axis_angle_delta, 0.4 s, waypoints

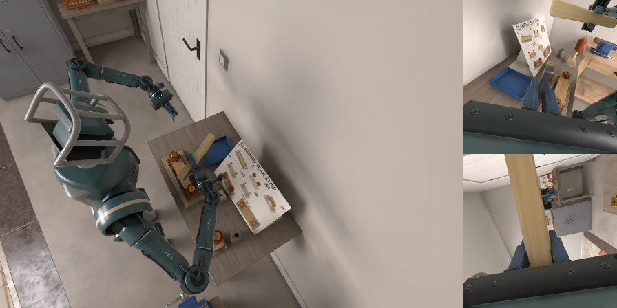R 359 -74 1171, 1 100 -3, 0 -3 -100, 33. L 413 231 1091, 31 -89 -34, -94 -33 0, 8. Base. Camera 179 -541 2189, 31 35 -88, 86 -50 10

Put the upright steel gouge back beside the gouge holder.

right position: 4.0 -12.8 0.2; rotation: -0.92 -0.27 -0.27 25.8; gripper: 0.0
left position: 0.0 0.0 0.0; gripper: 0.0
base: 0.0 0.0 0.0
